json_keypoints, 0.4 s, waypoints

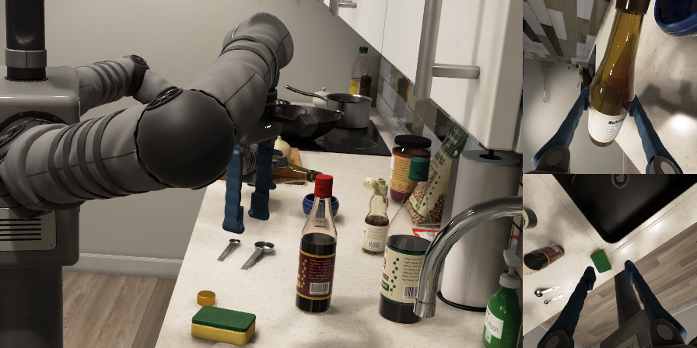R 346 -248 237, 0 0 -100, -68 -73 0, 60. L 593 530 86, 61 73 -32, -20 -25 -95, 70. Camera 100 -1273 601, 24 93 -27, 97 -23 6
{"right": {"points": [347.0, -248.3, 356.7, 373.5, -218.9, 236.6, 319.4, -277.4, 236.9]}, "left": {"points": [520.4, 443.0, 124.3, 584.1, 518.9, 43.1, 602.4, 541.4, 128.2]}}

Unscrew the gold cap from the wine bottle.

{"right": {"points": [346.6, -248.7, 356.7, 373.2, -219.2, 236.7, 319.1, -277.7, 236.7]}, "left": {"points": [520.5, 442.9, 128.2, 585.0, 520.3, 51.6, 601.6, 540.1, 127.9]}}
